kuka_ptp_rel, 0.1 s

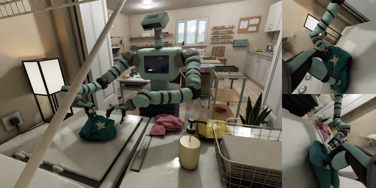R joints 49 33 -9 54 129 -116 -61, 556 -230 90, 19 33 -93, -25 93 28, 3, tips 11 26 105, 18 42 105, 3 42 107. L joints 58 20 -53 76 90 -42 -30, 526 -105 88, 26 -37 -89, -11 91 -41, 66, tips 13 0 105, 17 -79 105, 3 -79 105. Torso joints 342. Base. Camera 1065 296 470, -86 -38 -35, -38 92 -6

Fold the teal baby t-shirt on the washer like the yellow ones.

R: GRIP(0.0)
L: PTP_REL {A1 -0.82, A2 0.80, A3 0.65, A4 0.83, A5 1.92, A6 -0.35, A7 -1.08}
L: GRIP(65.9)
